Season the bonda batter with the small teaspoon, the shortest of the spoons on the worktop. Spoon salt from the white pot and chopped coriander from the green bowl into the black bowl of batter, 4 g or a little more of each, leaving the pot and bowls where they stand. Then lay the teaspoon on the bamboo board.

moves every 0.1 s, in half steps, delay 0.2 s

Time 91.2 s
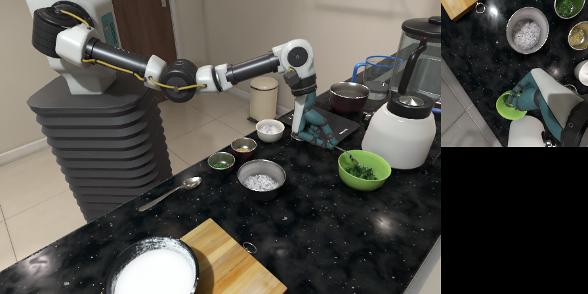C536 R562602392574552457446584507000t515540624i517551625m506545563r490543556l478541551e469576435

R504530504497498500500
R510560507494498497500
R509562508494498497500
R506538505
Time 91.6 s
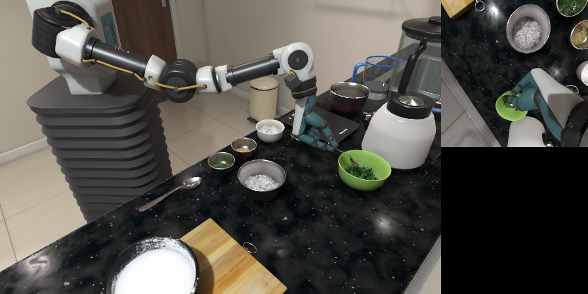C536 R564609392575551457446584505000t515540624i517551625m506545563r490543556l478541551e469577435

R503524503
R501522501
R506520503501500496500
R511520502501500490500
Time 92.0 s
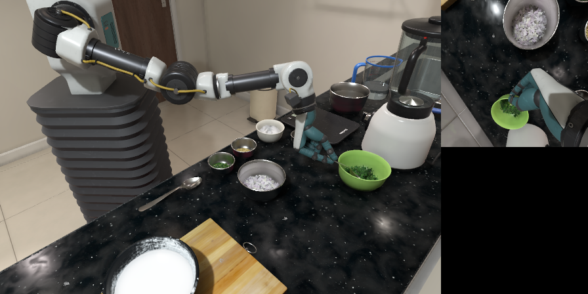C536 R565616392575549457447584503000t515540624i517551625m506545563r490543556l478541551e469577436

R516518504502498486500
R517518505502498483500
R512516505502500477500
R503518503503500473500
